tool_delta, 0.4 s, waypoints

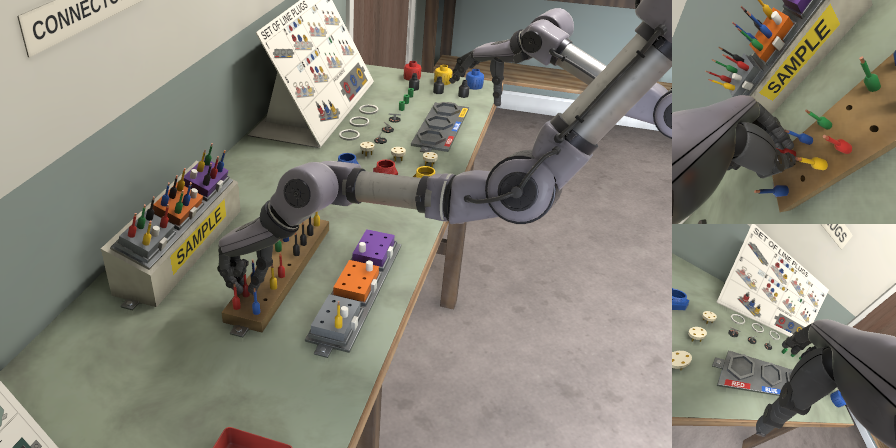R 321 644 1503, -19 97 13, -74 -23 63, 96, tips 15 -12 123, 26 105 124, 5 106 125, -16 106 122, -40 102 103. L -151 743 916, -7 98 -20, 94 0 -34, 5, tips 15 -36 124, 21 -56 125, 5 -56 125, -11 -40 66, -27 -37 59. Base. Camera 786, 0 56 83, 100 0 0

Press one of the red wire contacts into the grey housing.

R500500500500501500500 L493506481500500500495t503474489i499512495m500513494r500500496l500500496 B500500500
